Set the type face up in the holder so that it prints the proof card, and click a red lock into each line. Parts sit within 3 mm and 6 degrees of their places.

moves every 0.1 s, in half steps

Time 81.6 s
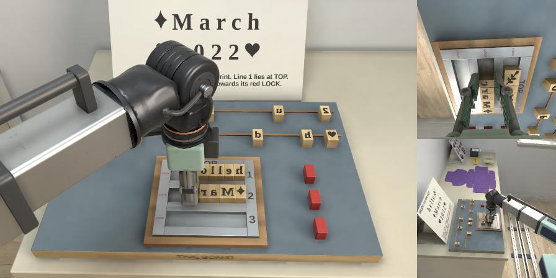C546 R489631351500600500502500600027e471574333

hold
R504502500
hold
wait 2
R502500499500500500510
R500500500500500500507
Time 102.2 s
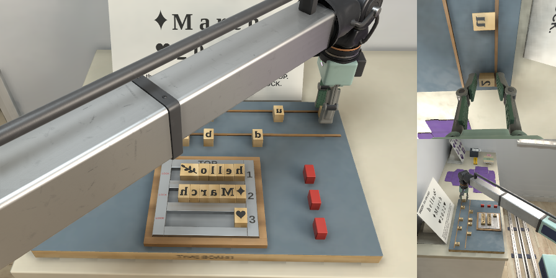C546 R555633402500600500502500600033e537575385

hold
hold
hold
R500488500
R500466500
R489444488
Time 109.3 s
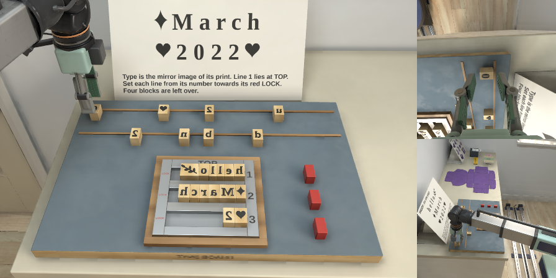C546 R438627405500600500502500600040e428571382

hold
hold
hold
R498510501
R498520501
R498528501
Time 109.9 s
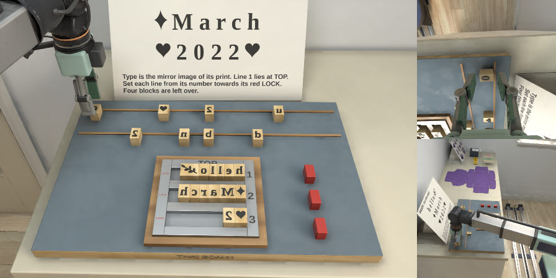C546 R437629405500600500502500600040e428572381

R500528500
R499520498
R500512500
R500506500
hold
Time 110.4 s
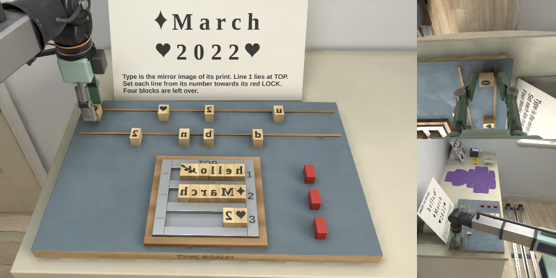C546 R437632405500600500502500600040e428575381

R500502500500500500496
hold
hold
hold
R500500500500500500482
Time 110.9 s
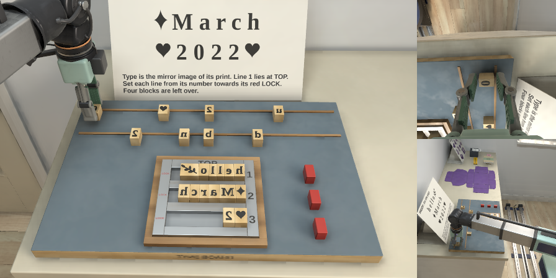C546 R437633405500600500502500600033e428575381

hold
hold
hold
R500486500
R500464500
R513442486
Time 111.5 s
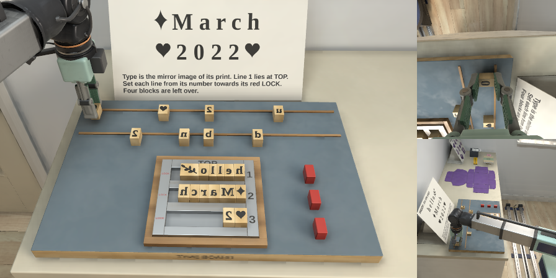C546 R437631405500600500502500600027e428574381

R535430460
R560438432
R582460408
R594480394
R602494388
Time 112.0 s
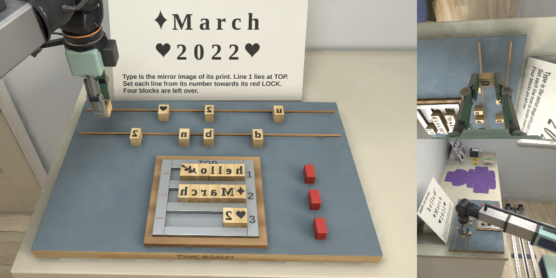C546 R448621393500600500502500600027e437565370

R605498384
R605498384
R604500382
R604500382
R604500382
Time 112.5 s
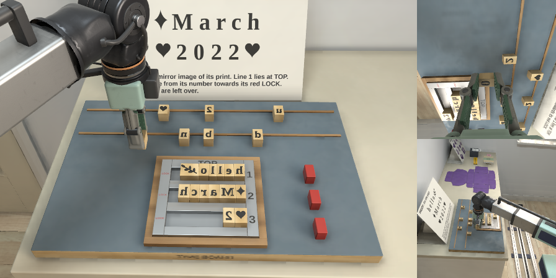C546 R466621373500600500502500600027e454565350

R605500384
R605500384
R606500383
R600506389
R591518401
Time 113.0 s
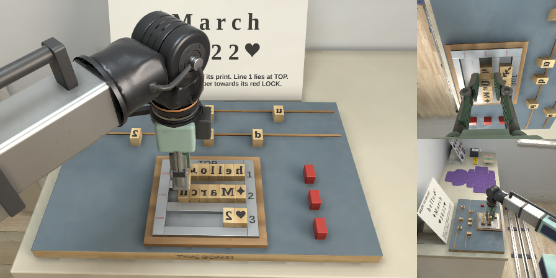C546 R488621349500600500502500600027e471565331

R570532424
R547542453
R524540477
hold
R503514498
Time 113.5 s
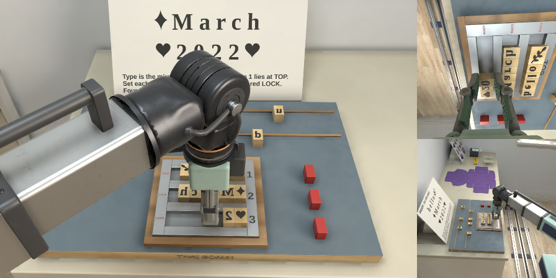C546 R497627339500600500502500600027e478571323

hold
hold
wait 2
R500502500
R502506499
R503510498
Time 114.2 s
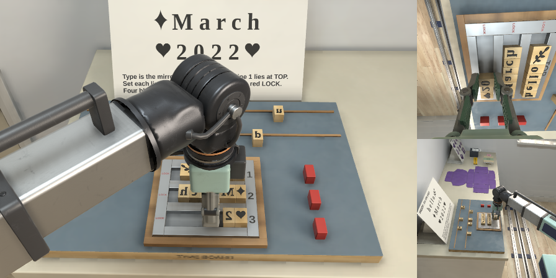C546 R498628339500600500502500600027e478571323

R504514500
R504514500
R504514500
R506510499
R506508499
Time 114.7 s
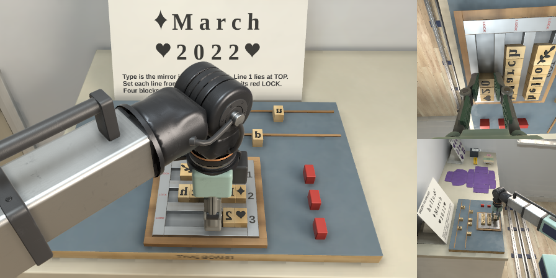C546 R498631339500600500502500600027e479574323

hold
R504502500
hold
hold
hold
R500500500500500500510
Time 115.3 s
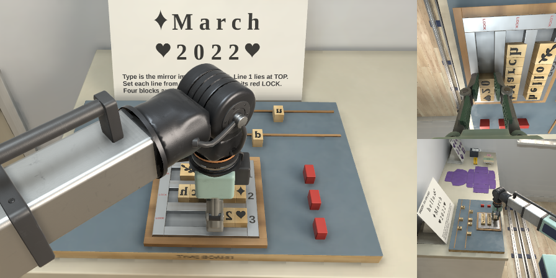C546 R499631339500600500502500600027e480574323

R500500500500500500507
hold
hold
R500496500
R501480502
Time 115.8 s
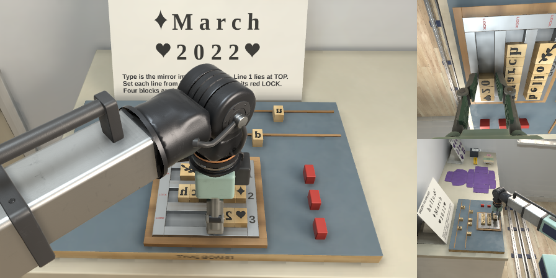C546 R499631339500600500502500600034e480574323

R500460509
R497452540
R496454578500500500506
R495470613
R495484634
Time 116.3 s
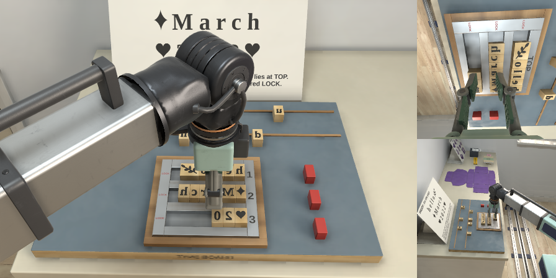C546 R499624348500600500502500600035e480568331

R494494641
R494498645
R493500646
R493500646
R493502646
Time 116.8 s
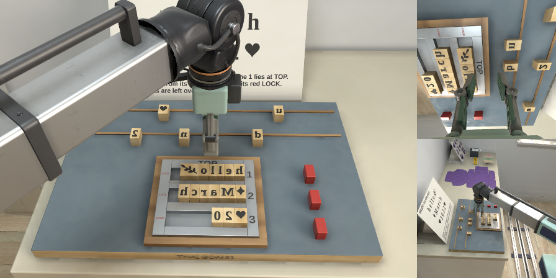C546 R497623375500600499502501600040e481567357

R493502644
R493508635
R495514618
R494522588
R497526557
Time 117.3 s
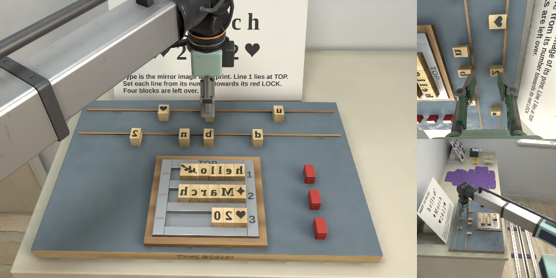C546 R496625399500600499502501600040e481568380

R496522530
hold
R500506504
hold
hold
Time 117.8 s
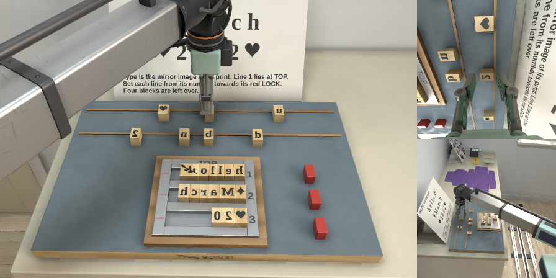C546 R496627403500600500502500600040e481571383

R500512500
R500522500
R500528500
R502526499
R502520499
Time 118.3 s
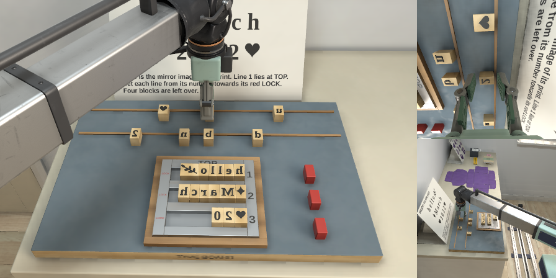C546 R496631403500600500502500600040e481574383

hold
R500506500
hold
R500502500500500500496
hold
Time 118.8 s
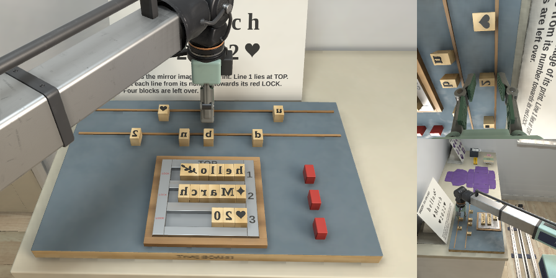C546 R496633403500600500502500600040e481575383

hold
hold
R500500500500500500482
hold
hold
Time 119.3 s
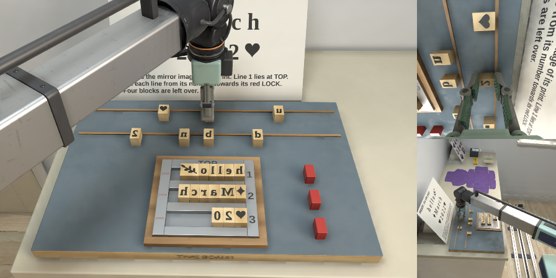C546 R496633403500600500502500600027e481575383

hold
R500486500
R500464500
R499442482
R497430449
R494438412
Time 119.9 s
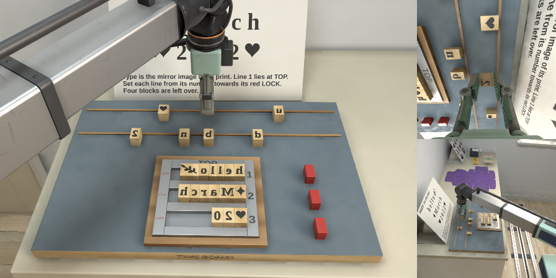C546 R496625400500600500502500600027e481569381

R492458379
R490480359
R489494350
R489498346
R489498346
